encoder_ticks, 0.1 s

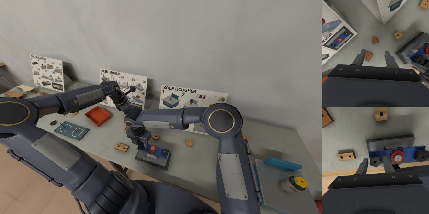R joints -39 64 36 81 135 -70 91, 307 219 121, 0 -1 -100, -5 -100 1, 44. L joints 71 26 67 101 148 -57 -43, 456 336 178, 24 -25 -94, -72 -70 0, 58. Torso joints 514. Base. Camera 50 27 710, 67 21 -71, 30 -95 0
1610,2773,2462,2967,3586,1247,3087,44,2859,2340,2808,3196,3732,1404,1561,58,514,0,0,2048

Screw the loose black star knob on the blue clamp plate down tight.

1640,2795,2519,2968,3535,1221,2807,44,2859,2340,2808,3196,3732,1404,1561,58,514,0,0,2048
